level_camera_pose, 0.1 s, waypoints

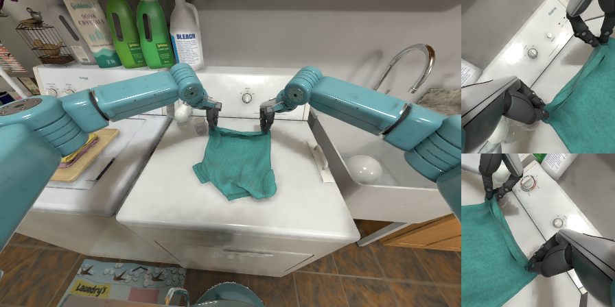R 130 350 473, 0 100 0, -30 0 95, 0, tips 16 38 125, 21 51 126, 8 52 126. L -68 350 489, 0 100 -1, -29 -1 -96, 0, tips 17 -37 125, 22 -52 126, 6 -43 123. Base. Camera 1356, 0 72 70, 100 0 0
R533588368500600500470500595000t500500500i500500500m500500500 L483587372500600499471499404000t500500500i500500500m500500500 B500500500

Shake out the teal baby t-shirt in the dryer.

R535596374500600500471500596000t504537481i498477488m497488493 L485596378500600500471500404001t502464481i497525487m499506496
